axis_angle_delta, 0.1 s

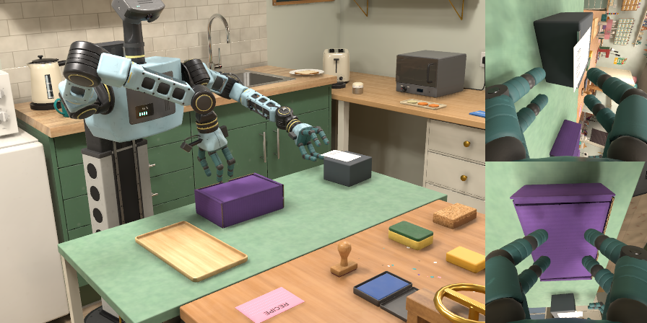R 462 -70 137, 3 21 -98, -97 25 3, 40, tips 19 -28 131, 19 28 132, -19 28 131, -19 -28 131. L 477 424 76, 89 -29 -34, 33 -10 94, 46, tips 19 31 131, 19 -31 131, -19 -31 131, -19 31 131. Base. Camera 1486 -1147 653, -62 72 -31, 76 65 -4

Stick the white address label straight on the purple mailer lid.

right position: 0.0 0.0 0.0; index: 0.0 0.0 0.0; middle: 0.0 0.0 0.0; ring: 0.0 0.0 0.0
left position: 1.5 0.0 0.1; gripper: 3.6; thumb: 0.0 -0.5 0.0; index: 0.0 0.5 0.0; middle: 0.0 0.5 0.0; ring: 0.0 -0.5 0.0
base: 0.0 0.0 0.0
